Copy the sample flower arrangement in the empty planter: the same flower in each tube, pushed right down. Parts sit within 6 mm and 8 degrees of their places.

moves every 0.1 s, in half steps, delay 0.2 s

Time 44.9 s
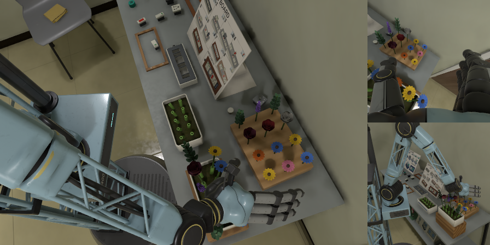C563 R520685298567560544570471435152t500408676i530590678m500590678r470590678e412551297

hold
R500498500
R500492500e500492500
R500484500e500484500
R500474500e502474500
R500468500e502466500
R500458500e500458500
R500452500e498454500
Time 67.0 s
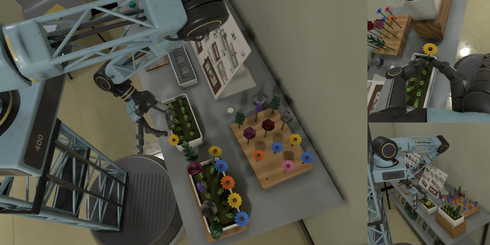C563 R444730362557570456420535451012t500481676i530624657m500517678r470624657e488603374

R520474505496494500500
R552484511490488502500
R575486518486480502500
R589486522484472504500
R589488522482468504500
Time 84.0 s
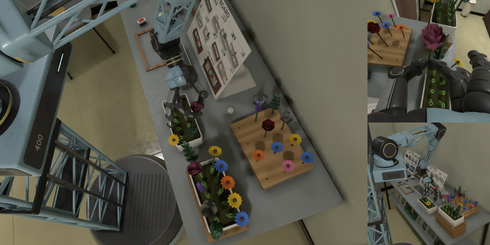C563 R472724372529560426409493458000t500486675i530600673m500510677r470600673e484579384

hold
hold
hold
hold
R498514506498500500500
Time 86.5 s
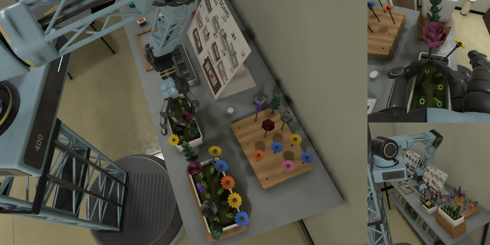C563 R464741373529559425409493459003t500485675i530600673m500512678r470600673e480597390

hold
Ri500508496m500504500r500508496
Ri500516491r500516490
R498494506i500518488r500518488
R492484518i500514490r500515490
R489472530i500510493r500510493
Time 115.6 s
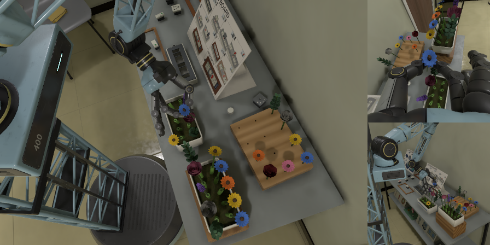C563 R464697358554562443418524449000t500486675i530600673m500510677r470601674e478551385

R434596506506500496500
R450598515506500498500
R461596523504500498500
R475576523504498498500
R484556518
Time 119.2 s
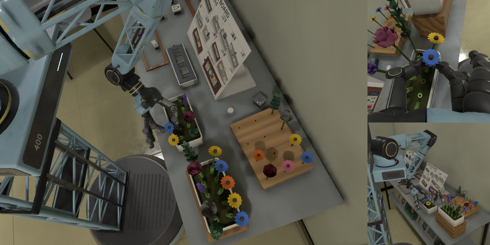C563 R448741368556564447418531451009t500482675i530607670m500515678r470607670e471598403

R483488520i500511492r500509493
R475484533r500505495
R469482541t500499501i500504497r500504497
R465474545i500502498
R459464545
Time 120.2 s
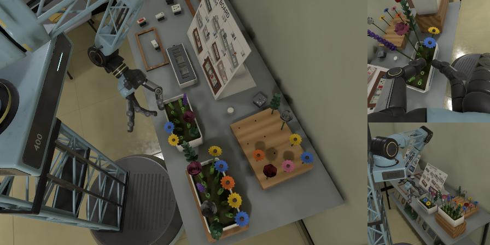C563 R435728382556564447419531451012t500481676i530622660m500516678r470624658e464591411

R545444533496486502500r500501499
R561432536494480502500
R573428534494476504500e511414474
R583430528494472504500
R591436520494468504500
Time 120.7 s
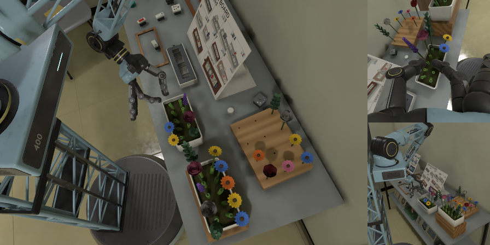C563 R444714389560563451424528442012t500481676i530625657m500516678r470624658e465576409

R598446507492464504500
R602458495490462504500
R604472483490462502500
R601486475492462502500
R599502467492462504500
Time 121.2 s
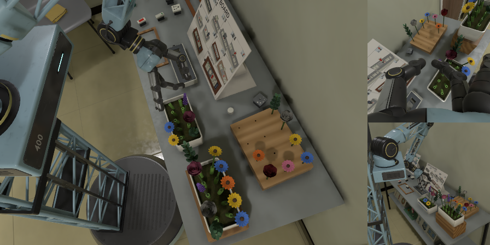C563 R468700392569563466443520420012t500481676i530625657m500516678r470623658e469555399

R597512461490462504500
R593522455490462502500
R589530454490462502500
R589538454492460502500
R589544450492460502500
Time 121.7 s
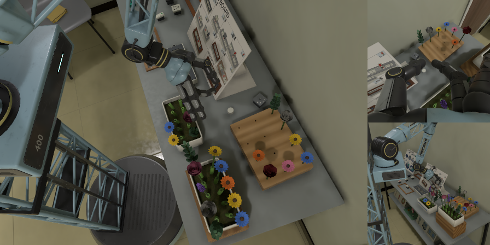C563 R493702384576563484471511405012t500481676i530625657m500516678r470623658e475549388

R589550448492462500500
R587554448490464500500e537542455
R585560450490466500500e535550457
R585560452492468500500e533554455
R581562452494470500500e533556451
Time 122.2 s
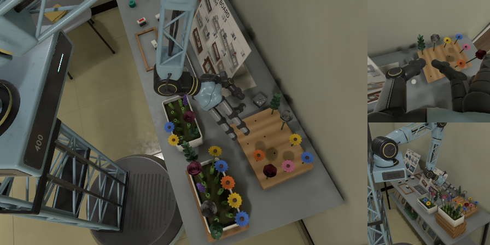C563 R518715372578563505505501400012t500481676i530625657m500517678r470623658e486558374

R577560456496476500500e529556455
R563552466496482500500
R547540477498488500500
R526524485498492500500
hold
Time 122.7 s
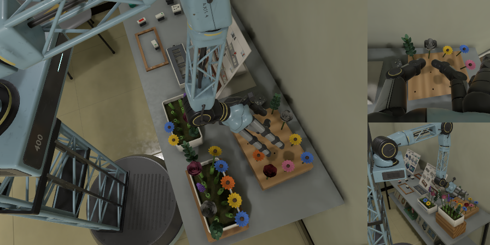C563 R535728364576563516524497403012t500481676i530625657m500517678r470623658e491569366

hold
hold
hold
R508518502
R516536506
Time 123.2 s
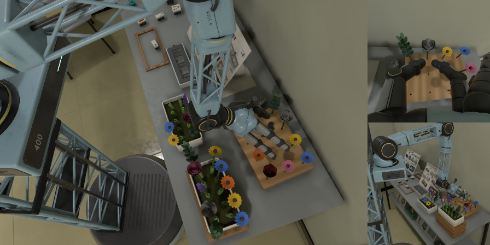C563 R537730362576563518526496403012t500481676i530625657m500517678r470623658e492572364

R524552507e504550502
R530552509e502552504
R532548509e502546502
R536540509e502540498
R538528507e502528496
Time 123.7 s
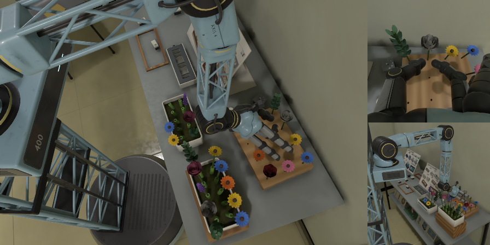C563 R542740364576563518526496403012t500481676i530625657m500517678r470623658e493580364

R534522507t500503500m500499501e502522498
R532508507t500506500m500496501e502510500
R524508505m500495500
R514506502t500506500m500494500
Rt500506500m500494500
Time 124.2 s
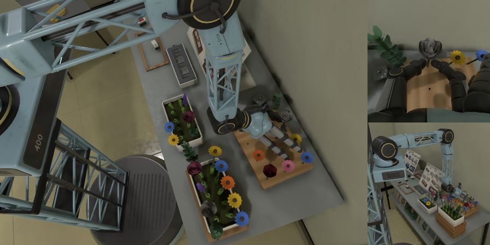C563 R551746366576563518526496403007t500484676i530625657m500515679r470623658e494587363

Rt500501499m500498499
Rt500503498i500497503m500494497r500499500
Rt500505497i500493506m500492495r500495504
R500490500t500506498i500493506m500492497r500493506
R500470500i500492506r500495504
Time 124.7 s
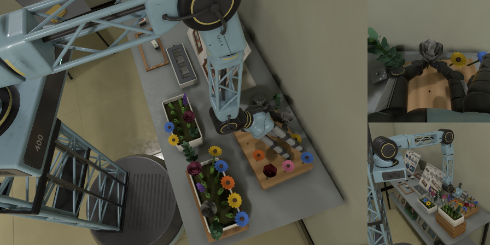C563 R552746366576563518526496403001t500487676i530623658m500511678r470621661e494588363

R500450500i500492506r500497502
R500434500i500492506m500492497r500497502e496434502
R500430500i500492505r500497502e494430502
R502430500r500496503e492434504
R502448500
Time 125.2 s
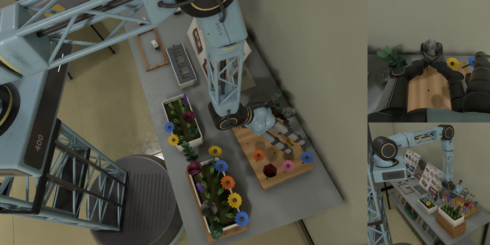C563 R552736366576563518526496403000t500488676i530611668m500511678r470612667e493579363

R500472500i500495503r500498501
Ri500494503r500501499
hold
Rr500498501
R496498500
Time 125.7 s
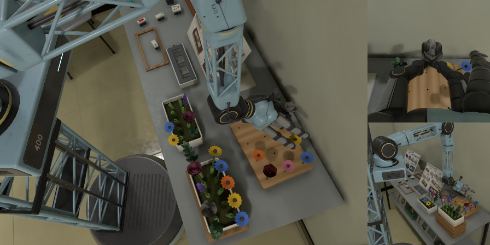C563 R552727366576563518526496403000t500488676i530602673m500511678r470609669e492569363

R480492507
R460484515r500496502
R435474526
R417466532500502500500e479468539
R407464539500506498500r500496502e472468557
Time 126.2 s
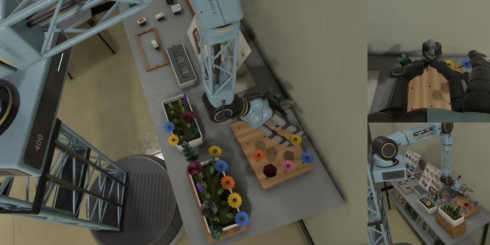C563 R547725368575563518526496403000t500488676i530600673m500511678r470605671e491567364

R403464543500510498500e466472565
R401464545498516498500e460472571
R401464545496520498500e454474575
R401466547494524496500e452478577
R401468547494526496500e446482581
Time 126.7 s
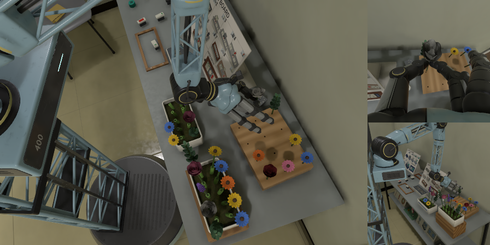C563 R523716378577563511518495402000t500488676i530600673m500511678r470601674e484559377

R399472547494528496500e442482584
R399472547494528496500
R397476549492530498500
R397482549492530498500
R397490549492530498500
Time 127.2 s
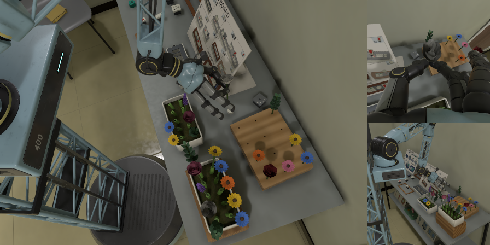C563 R496708389579561489494490401000t500488676i530600673m500511678r470600674e468553399

R397500545492528498500
R397518539494528500500
R403536531494526500500
R414554516494522500500
R430564504496516500500
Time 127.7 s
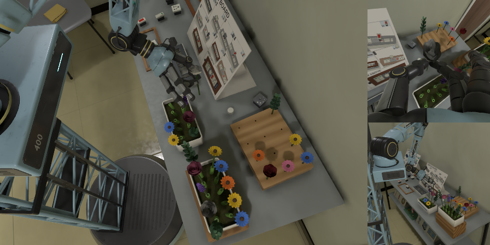C563 R472708398574559469473485405000t500488676i530600673m500511678r470600674e459557411

R448558495498512500500
R466544493498508500500
R484524494
hold
hold
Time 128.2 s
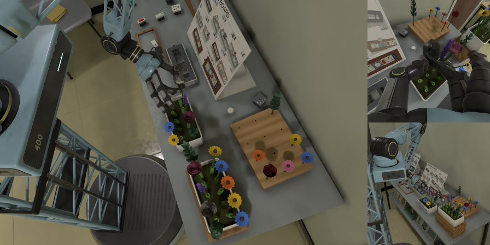C563 R458721398571558459462482409000t500488676i530600673m500511678r470600674e454574420

hold
R492510498502500502500
R488522498
R488528496500500502500
R492526496
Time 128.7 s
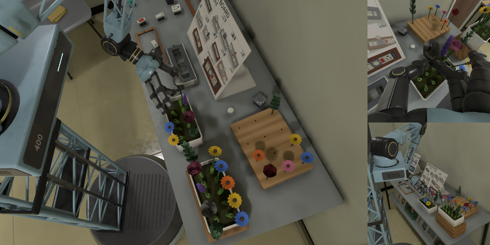C563 R457723398570559459462482409000t500488676i530600673m500511678r470600674e454575420

R496522496
R498520496
R500516496
R500514496
R500510498
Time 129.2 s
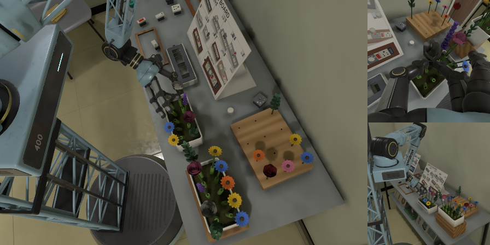C563 R456729397570559459462482409000t500488676i530600673m500511678r470600674e453582421

hold
hold
hold
R498510496
R498520494
R500528494
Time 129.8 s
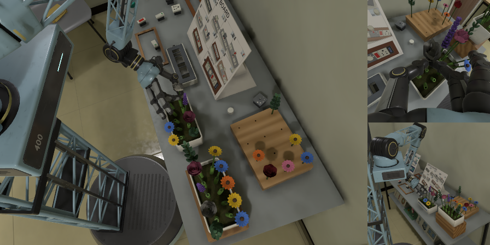C563 R456731397570559459462482409000t500488676i530600673m500511678r470600674e453584421

R500524496t500503499m500494498
R500514498t500501499m500498499
R500502500t500499500m500501500
hold
Rt500499500m500501500
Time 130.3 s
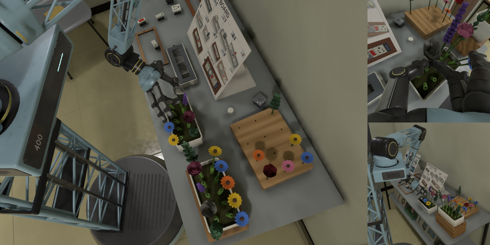C563 R456735396570559459462482409000t500488676i530600673m500511678r470600674e452589421

Rt500499500m500501500
Rt500496500m500503500
Rt500494500i500508496m500505500r500508495
Ri500515491m500504500r500516490
Ri500516489r500518488
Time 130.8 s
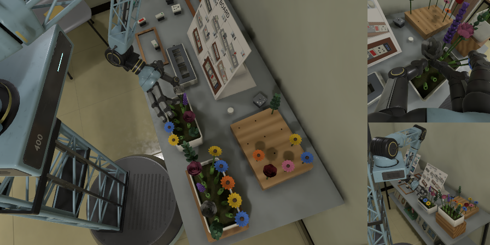C563 R456735396570559459462482409005t500485676i530601673m500514678r470601674e453588421

Ri500514489r500514490
Ri500510492r500509493
Rr500506495
R492494504i500504497
R478488511
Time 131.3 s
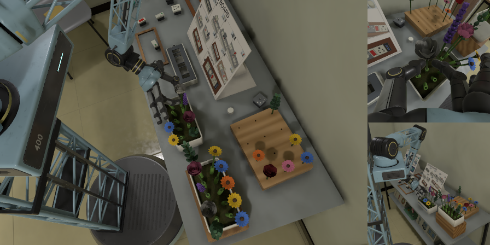C563 R456735396570559459462482409013t500481676i530622659m500517678r470622659e453588421

R466480517
R459476521
R457464525
R457452527
R465444525
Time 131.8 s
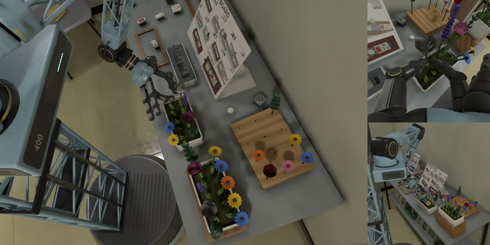C563 R449731400570559459462482409013t500481676i530625657m500517678r470624657e450586423

R473446523
R494452514
R518460504
R552462493502500498500
R578458484502498498500
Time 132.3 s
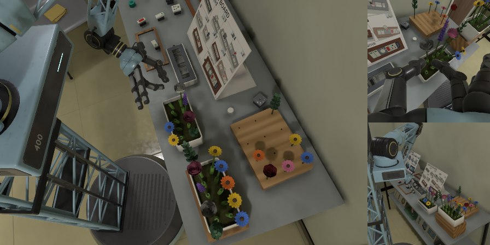C563 R443718405570559459462482409013t500481676i530625657m500517678r470624657e446576425

R595454479504496498500
R601458477504496498500
R605466473504494498500
R609476473504494498500
R611488471506494498500
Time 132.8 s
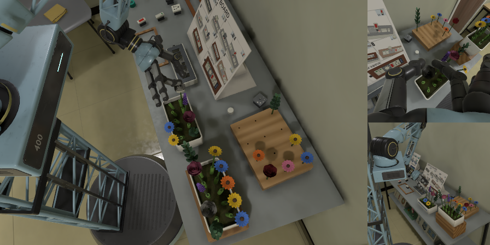C563 R464709401571559463464485408013t500481676i530625657m500517678r470624657e455562416

R611500469506494496500
R609514469506494496500
R607528471506492498500
R603540473506492498500
R599550475506494498500
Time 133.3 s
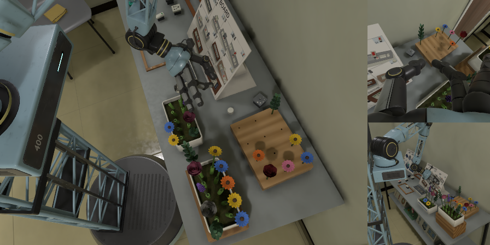C563 R492708394575559469469489406013t500481676i530625657m500517678r470624657e466555404

R596558481506494498500e533548473
R592566485506494498500
R586572488506494498500
R578574490506494500500
R564564494
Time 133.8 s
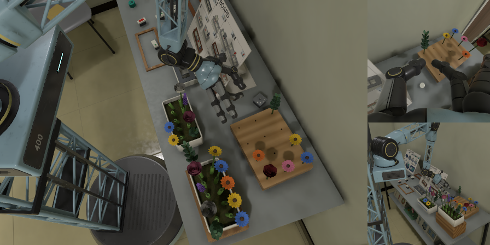C563 R516722390577559475473494404013t500481676i530625657m500517678r470624657e475565395

R546550499504496500500
R528532501
R512516500
hold
hold
